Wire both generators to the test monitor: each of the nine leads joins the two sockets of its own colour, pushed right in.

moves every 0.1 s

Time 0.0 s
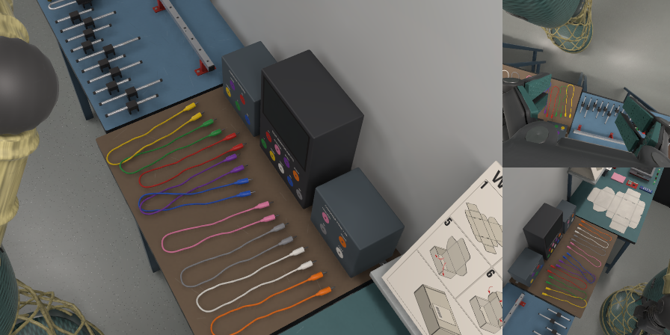C557 R364715469500600500450500587112e429641370

hold
hold
R502500500500501500500
R506502501500502499500e503501499
R509503501501504498500e505503500
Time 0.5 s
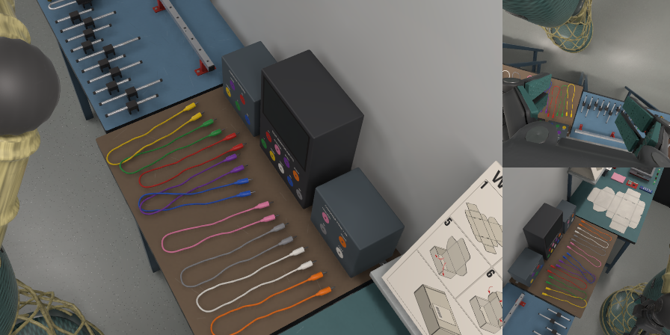C557 R366716469501600500452500588112e429641370

R513504501501506498500e507504499
R516505501501507497500e509504498
R520507502502508496500e510505499
R523508503502510496500e512506498
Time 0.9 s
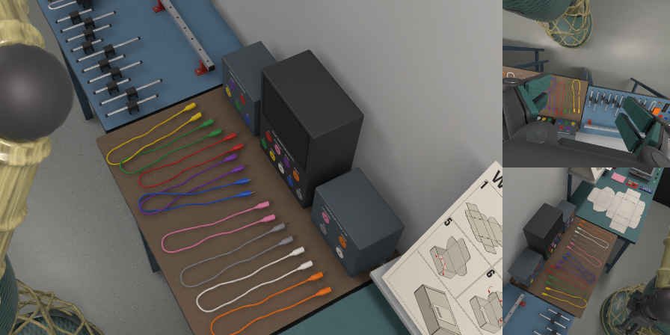C557 R373719470505600502463500593112e433643369

R527509502502511496500e514507498
R530510502503512495500e516508497
R533511502504514494500e517509497
R535513502504515494500e518511497
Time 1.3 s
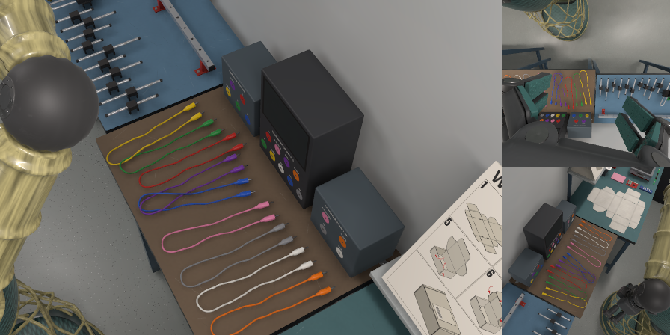C557 R387723471513599505482498598112e440646368

R537514502505516494500e519512497
R540515502505518493500e520513496
R541516501506519493500e521514496
R543517501507519493500e522516495
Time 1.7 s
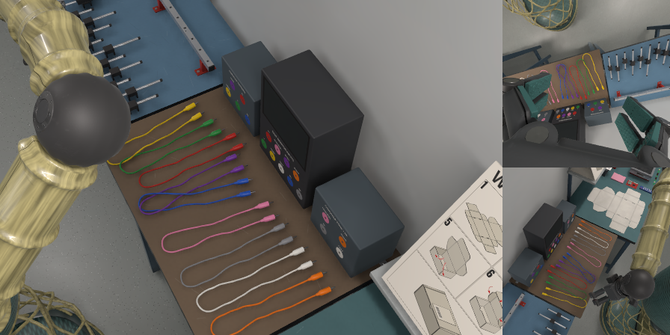C557 R404730472524597508508490599112e449652367

R544518500508520492500e523517494
R545519499509520492500e523518494
R545520499511521493500e524519492
R545521498512521493500e524520492
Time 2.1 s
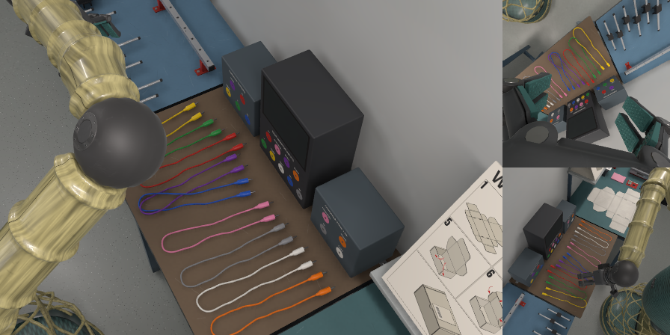C557 R421737472535593512533476591112e460660364

R546522497512521493500e524522492
R545522496513521493500e524523492
R543523495515521493500e524524491
R542523494516521493500e523525491
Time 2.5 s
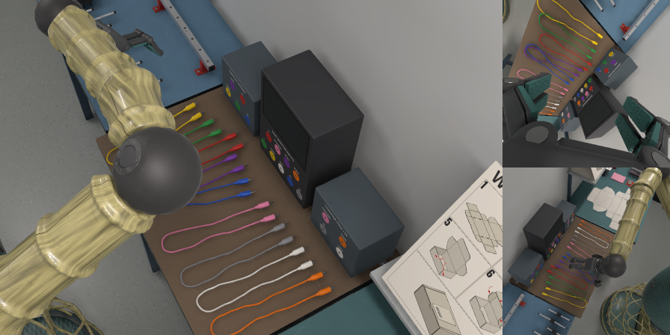C557 R443748470550585517558453566112e471671360

R541524493516521494500e523526490
R539525493517520494500e522527490
R536525493519519495500e521527489
R534524492520518495500e521528488
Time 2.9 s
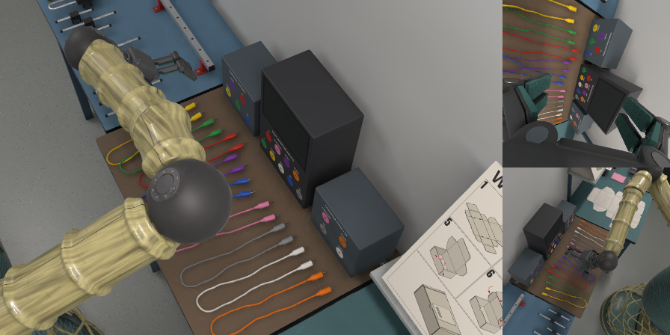C557 R458758468560577521569437536112e480682355

R532523490520518496500e520529488
R529524490520517497500e518529488
R526524490521515497500e516528488
R523523489521514497500e516528486
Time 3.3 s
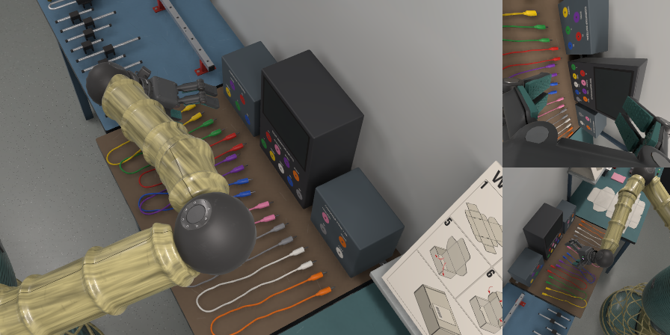C557 R473769463571565527569428492112e489695350

R520522488521514498500e515529487
R518521489521513499500e514528487
R515521489521511499500e512527487
R513520488521510500500e511526485
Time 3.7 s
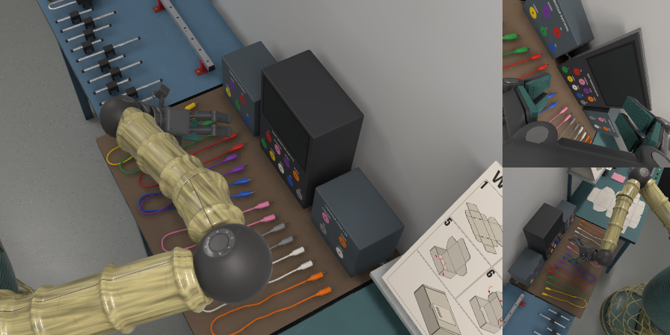C557 R480779458577555532564436457112e495707344

R510518489521510500500e510525487
R509517489521509501500e509524486
R506517489520507501500e508524486
R505515489519507501500e507522488
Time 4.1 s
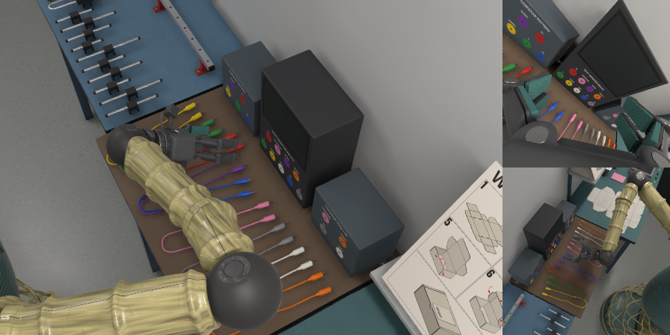C557 R484786453581546538558455432112e499718338

R503514489517506501500e506520489
R503513490516505502500e505519488
R501511491516504502500e504518489
R500510491515504502500e504516489
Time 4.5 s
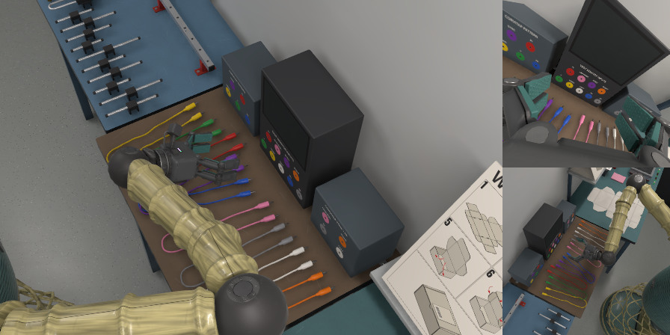C557 R485791449582538542553475419112e501726333

R500509492513503502500e502515492
R499508493512503502500e503513491
R499507493511502502500e501511493
R499506494509502501500e502510493
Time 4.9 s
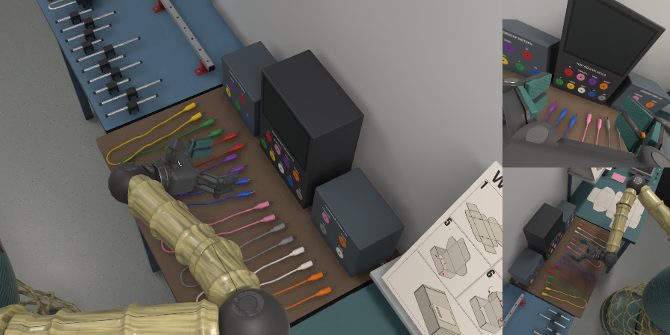C557 R485794445583533545550492414112e502732329

R499504495507502501500e502508494
R499504497505501501500e501507496
R499503498504501501500e501505497
R499502498503501501500
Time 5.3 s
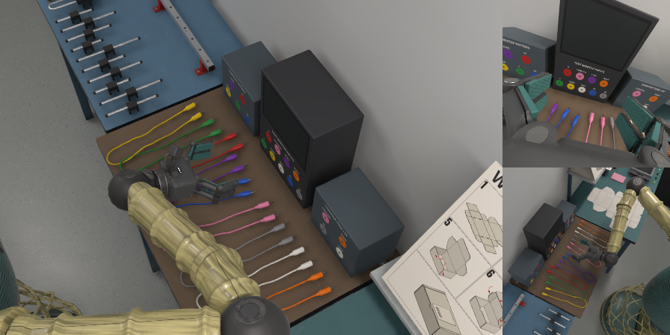C557 R484796444583531546548500412112e502735327

hold
hold
hold
R504513503500503499460
R510528505500506499460
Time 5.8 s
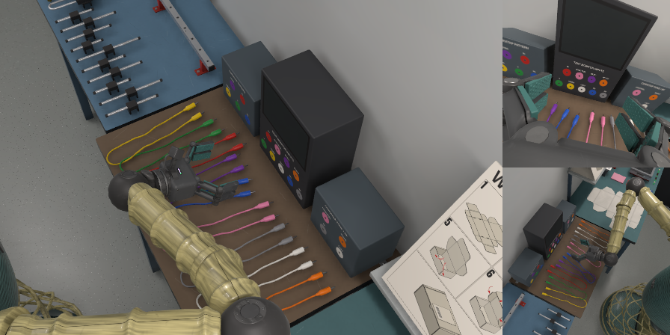C557 R485796444584531545548500412112e502737328

R514540507500508500460
R516543508500509500460
R513539507500509500460
R510531505500507500464
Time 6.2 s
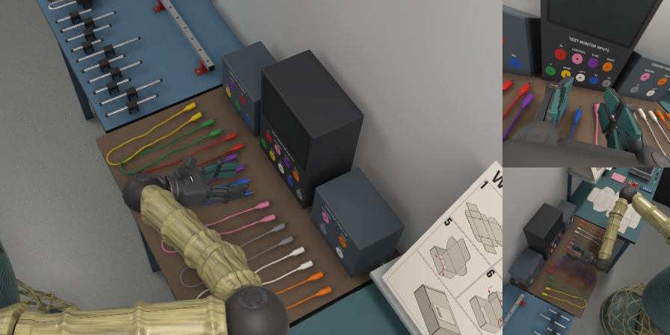C557 R491815447589531533535500406046e503750338

R507521503500505500500
R505513502500503500500
hold
hold
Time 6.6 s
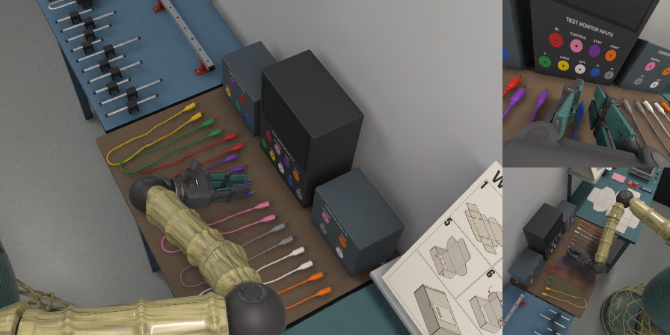C557 R494822448591531529530500405022e502755341

hold
R500500500
R500501500
R500506500500501500500
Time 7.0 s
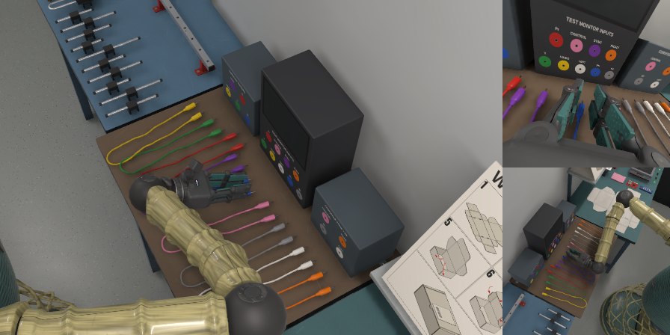C557 R494822448591531529530500405022e502755341

R500510501501503500500
R499511501501503500500
R499510501
R499506500500501500500
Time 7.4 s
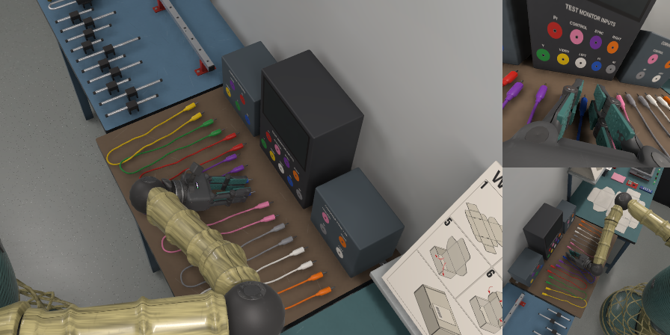C557 R494827449592531526527501404022e502759343

hold
hold
R500499500500500500478
hold
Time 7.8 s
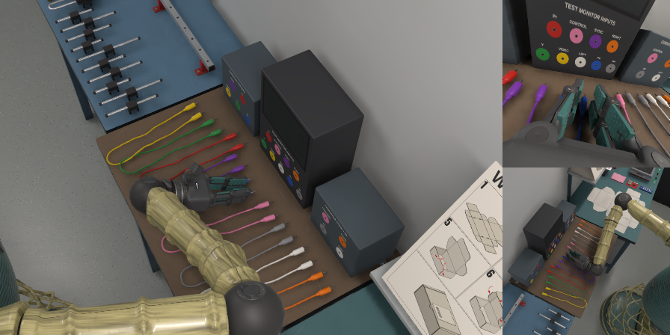C557 R494827448592531525526501404016e502759344

hold
hold
hold
hold
R507490500500497500500
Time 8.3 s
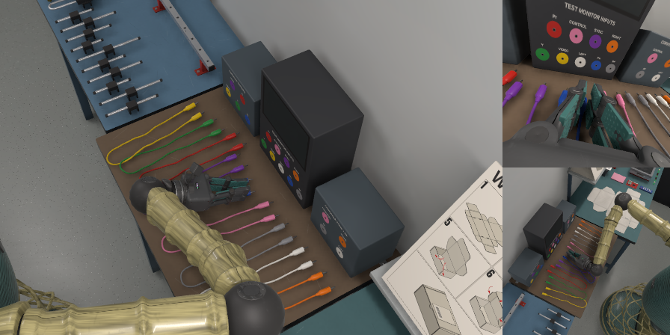C557 R494827449592531526527501404011e502759343

R517482499500494500500
R530482496500489500500
R538487495500485500500
R536491496500487500500
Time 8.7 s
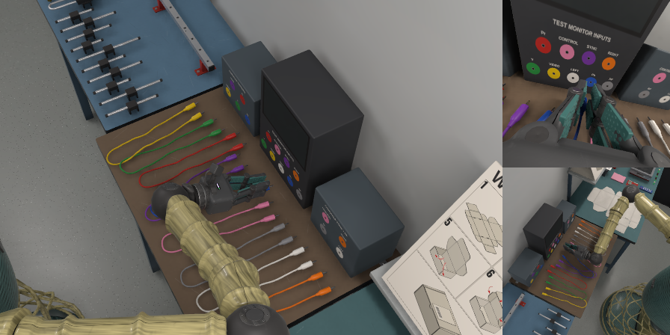C557 R507820447586530540542501409011e503750329

R527494498500491500500
R518496502500495500500
R511499503
R505500502500499500500
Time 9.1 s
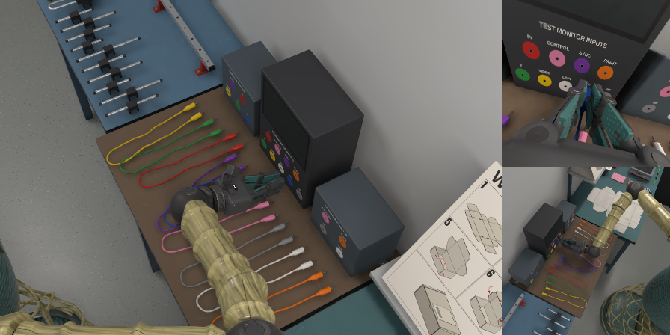C557 R514818448583530546548501412011e503746322

R502500501
hold
hold
R503499502
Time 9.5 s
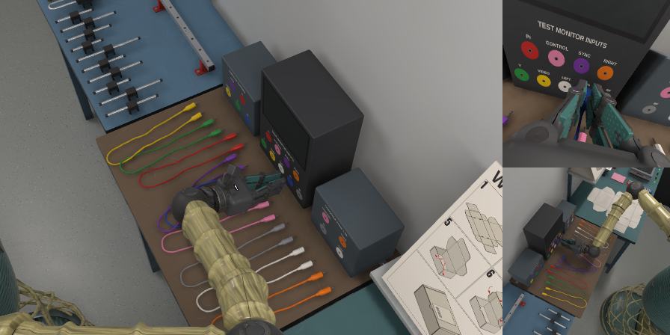C557 R515818448583530546548501412011e503746321

R507499504e500494504
R510499505e500496503
R510500506e500499503
R511500506501500499500
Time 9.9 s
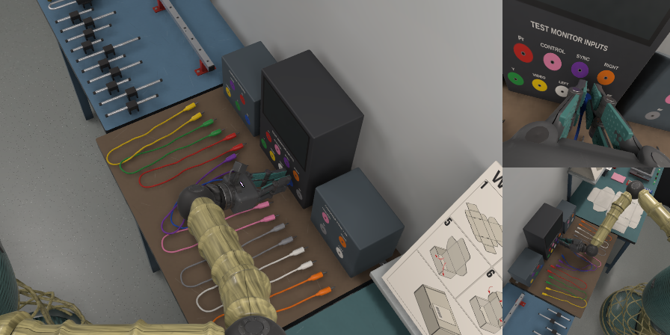C557 R518818450583531546548501412011e503745323

R512500507501500498500
R510500506
hold
R505500503501500499500
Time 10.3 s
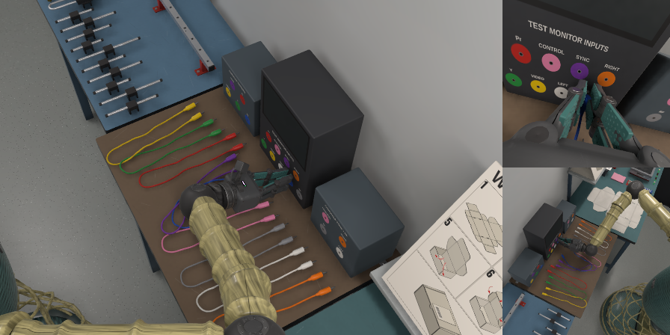C557 R519818450583531546548501413011e503745323

R502500501500500500500
R501500500
hold
hold
R501500501500500500511
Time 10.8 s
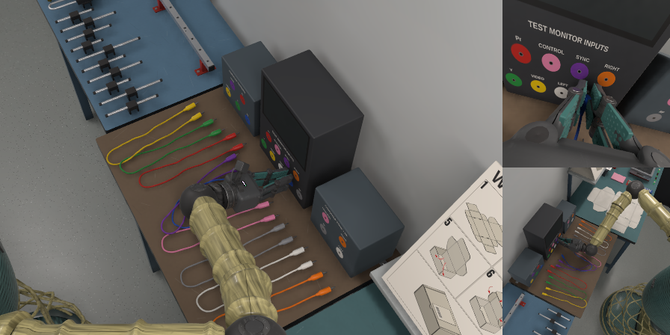C557 R519818450583531546549501413011e503744323

hold
hold
hold
hold
hold
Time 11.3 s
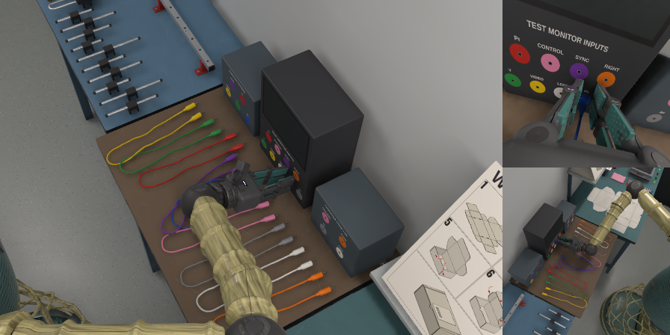C557 R520818450583531546549501413022e503744323

R496490498
R494482493
R500486478500501499500
R507497462500502500500
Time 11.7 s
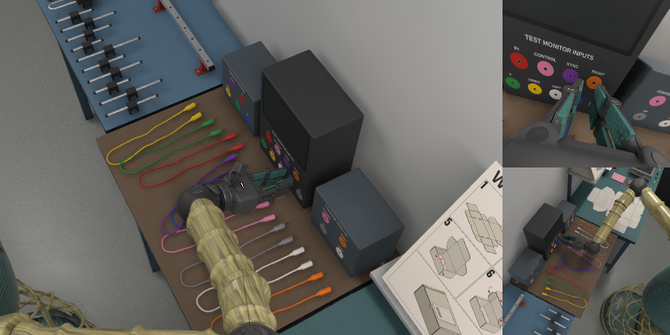C557 R519813444584531545548500412022e502741318

R512505453500502500500
R513508450
R513510450500502500500
R513510451
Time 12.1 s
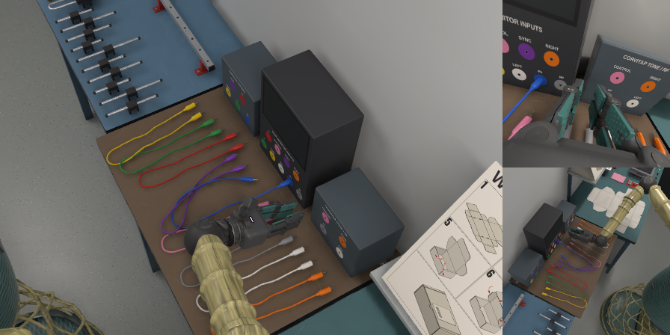C557 R524817423585531544546501411022e500742297

R512511451500502500500
R512509453500502500500
R511508459500502500500
R508507468
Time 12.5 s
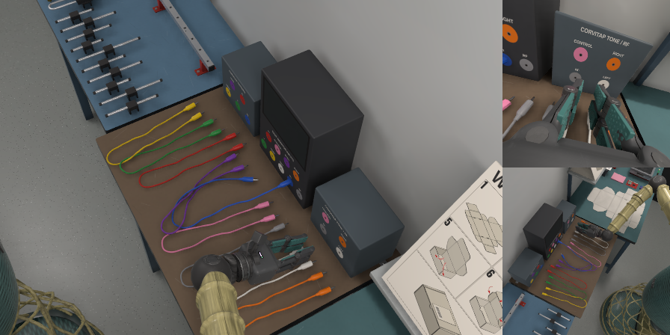C557 R530821403586531542543501410022e494744278

R505507481
R502506491
R501504497
hold
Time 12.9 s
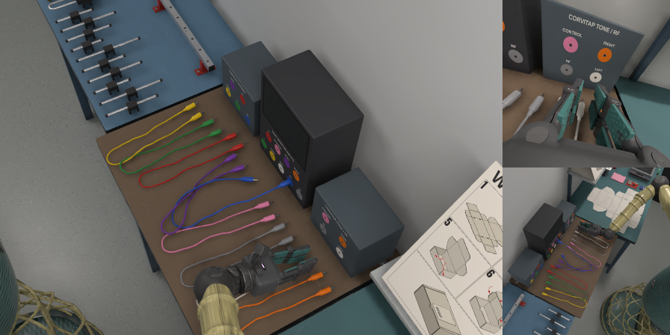C557 R531823399586531541543501410022e491745272

hold
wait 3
R499499501
hold
hold
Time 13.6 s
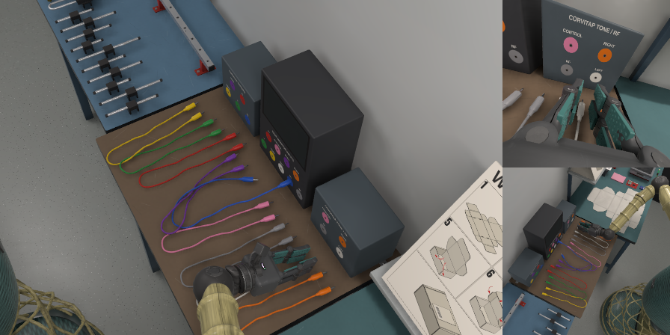C557 R530823400586531541543501410022e492745273

hold
R500504500
R499509500
R499509500500499500500
R499507500
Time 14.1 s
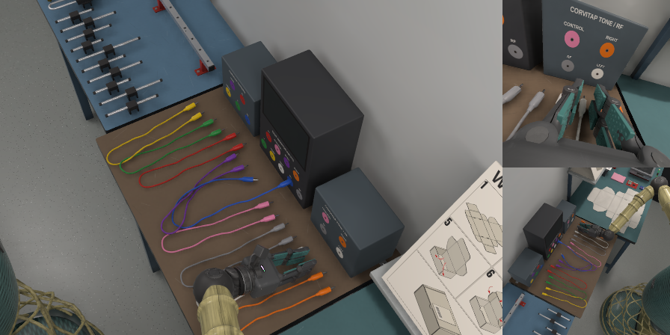C557 R530826400585531542544501410022e492747273

hold
hold
hold
R500500500500500500478
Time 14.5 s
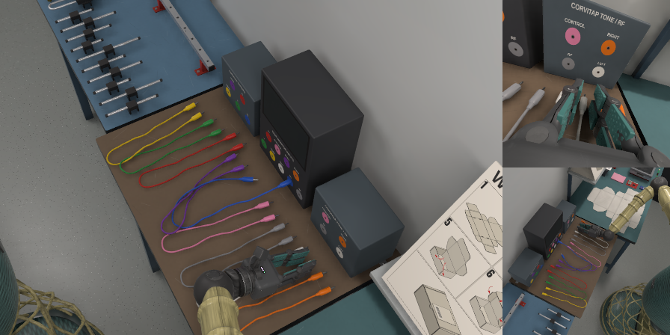C557 R530827400585531542544501410022e492747273

hold
hold
hold
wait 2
R501489500
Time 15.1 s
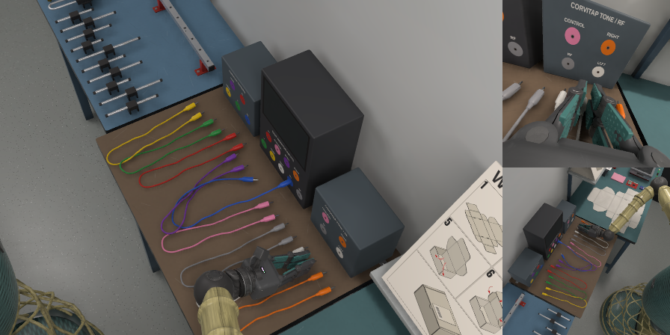C557 R530827399585531542544501410011e492747273

R503479500
R513479499500498500500
R522486498500497499500
R523492499500497499500
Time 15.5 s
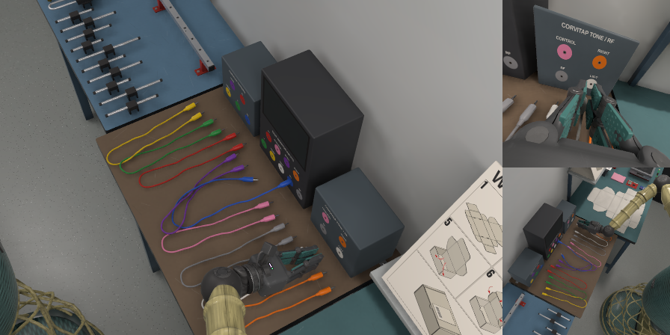C557 R534820399585530543545501411011e490743269

R517496501
R511497503
R507498503
R503499502
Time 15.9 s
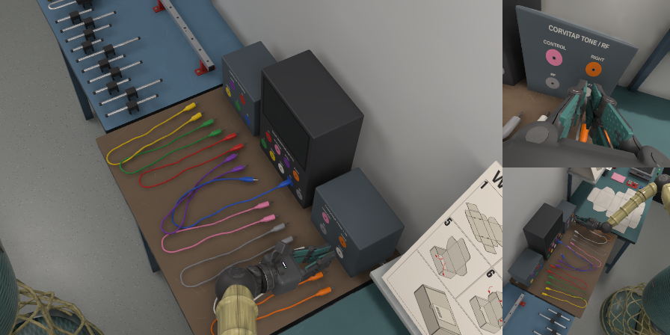C557 R541818400584530545547501412011e490742269

hold
hold
hold
R503500502
R507500504
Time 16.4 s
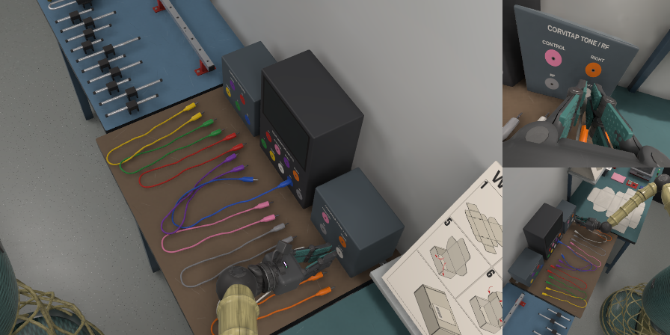C557 R542818400584530545547501412011e490742270

R509500506
R510500507500500499500
R511500507501500499500
R512499507501500498500
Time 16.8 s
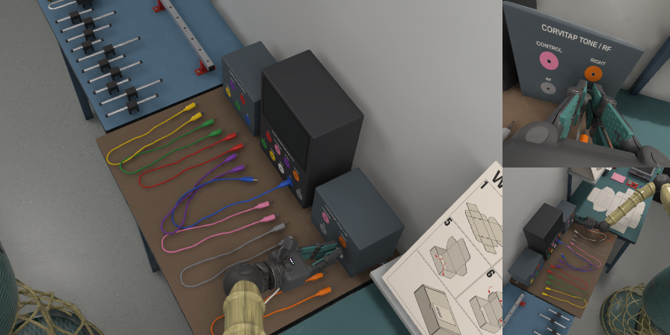C557 R545818402584530545547501412011e491742272

R510499506
R508499505
R504499502501500499500
R500499500501500500500
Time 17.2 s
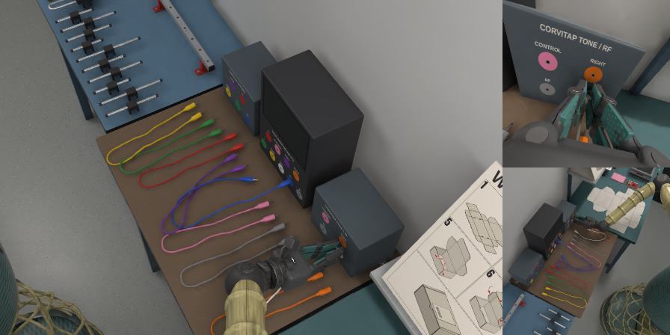C557 R546818402584530545547501412011e491742272

R500499500500500500500
R499499501
hold
hold
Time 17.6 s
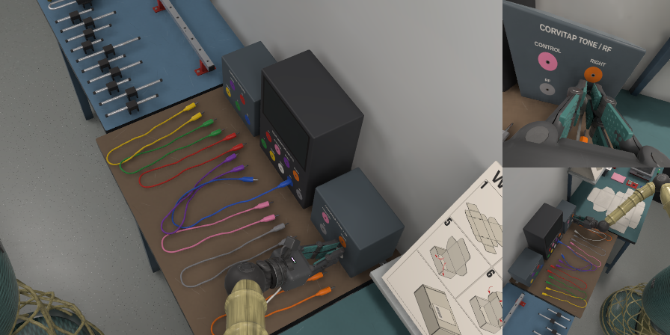C557 R546818402584531545547501412011e491742272

R500499501500500500511
hold
R499500501
hold
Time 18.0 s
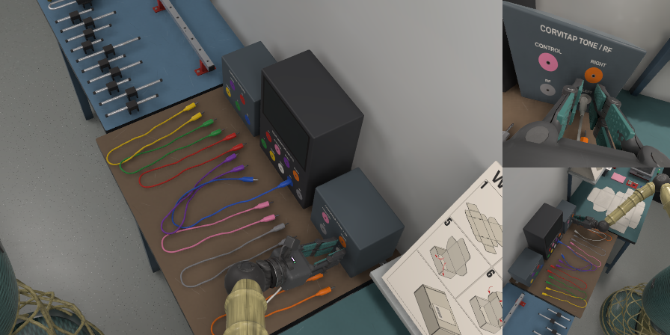C557 R546818402584531545547501412022e491742272

hold
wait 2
R497491498
R492484498
R482486503501504500500
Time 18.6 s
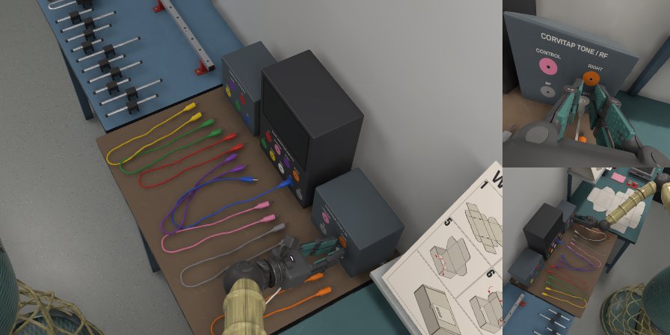C557 R545815401584531545547501412022e490740271

R473495511500509500500
R469507516500512500500
R468517516500512500500
R472519513500510500500
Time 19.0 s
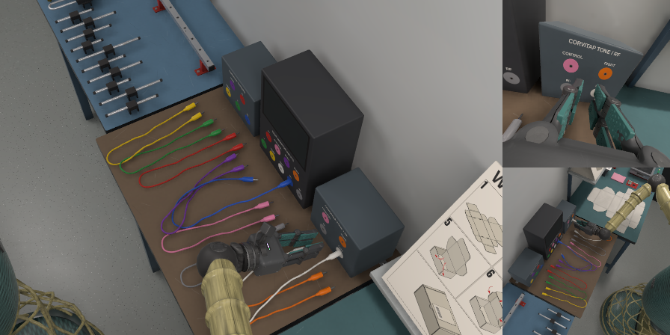C557 R532817407589531532534501406022e496742284

R479516510500508500500
R488512506500505499500
R494509503
hold
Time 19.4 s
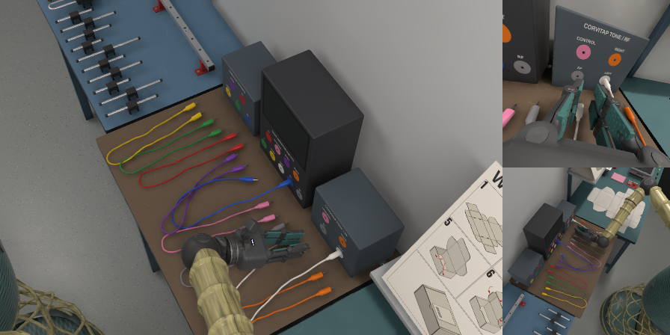C557 R527822409592530525526501403022e499747293

R500501500
hold
hold
R499505500
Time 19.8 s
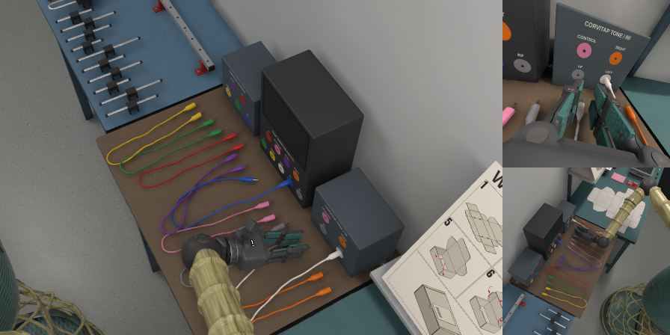C557 R526823409592530525526501403022e499747293

R499509499
R499509500
R499506502
R498504502
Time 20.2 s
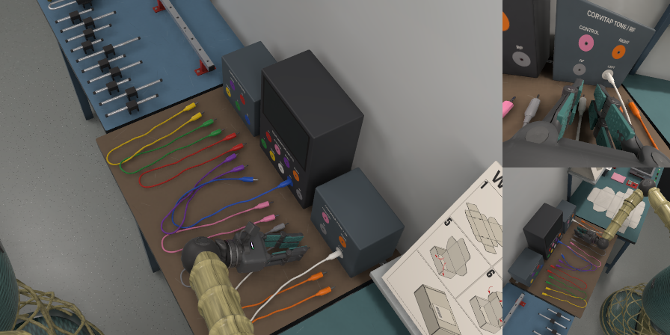C557 R526826409592530525526501403022e499749295

hold
hold
R500499500500499500478
hold
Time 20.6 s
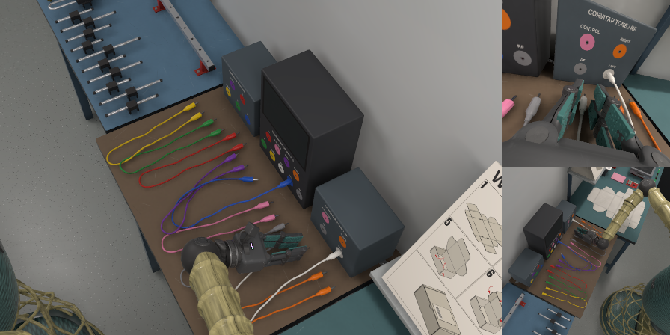C557 R526827409592530526527501404022e499749295

hold
hold
hold
hold
R497490507
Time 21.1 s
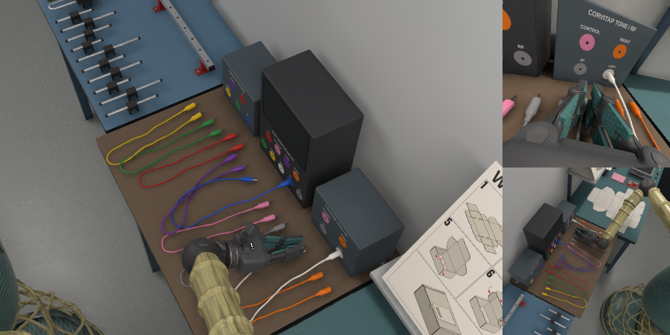C557 R526827409592530526527501404011e499749294

R493481516500498500500
R487480530499496501500
R483483542500494500500
R480485547500494500500
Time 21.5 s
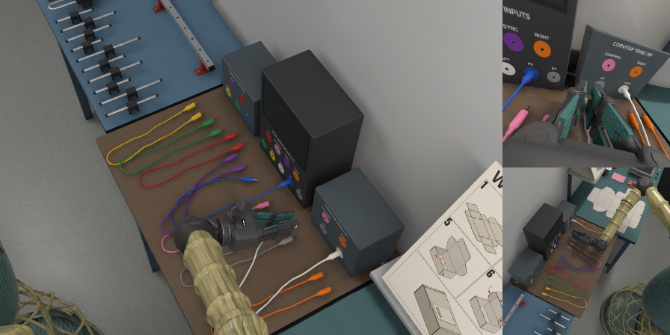C557 R520819424590531532533501406011e501745303

R480486547500493500500
R480486547500493500500
R480488547500493500500
R481496545500493500500
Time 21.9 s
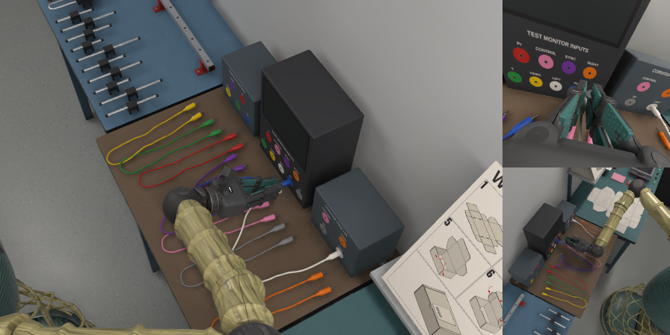C557 R512813444586531540542501409011e503743319

R483505541500494500500
R488512531500495500500
R494513521500496500500
R501508512
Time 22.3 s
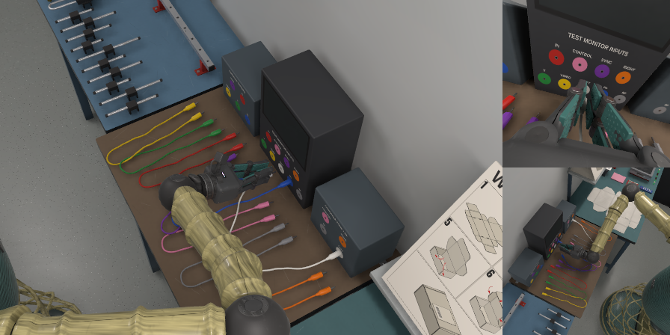C557 R507818456583531546548500412011e503746332

R506503507
hold
R501500501
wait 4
R500500499
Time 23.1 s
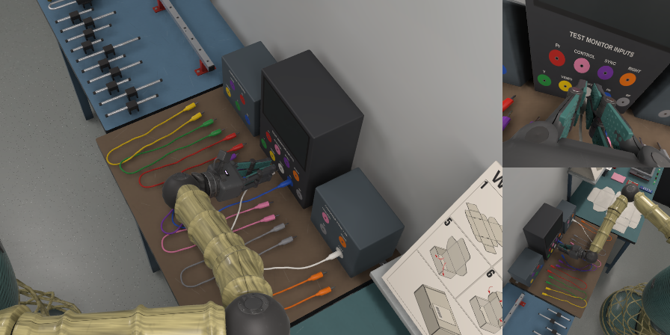C557 R509818457583531546548501412011e503746333

hold
hold
hold
R502500502
R505499504
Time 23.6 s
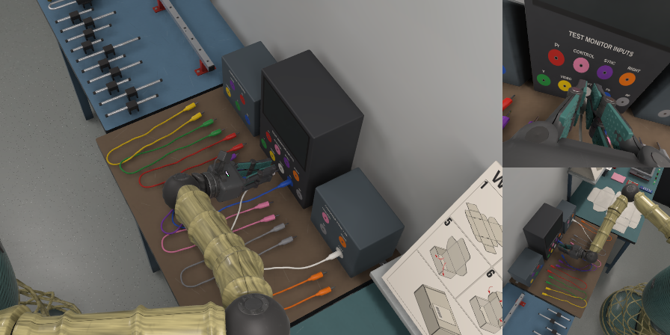C557 R509818457583531546548501412011e503746333

R506499504
R507500504
R508500505501500499500
R509500505
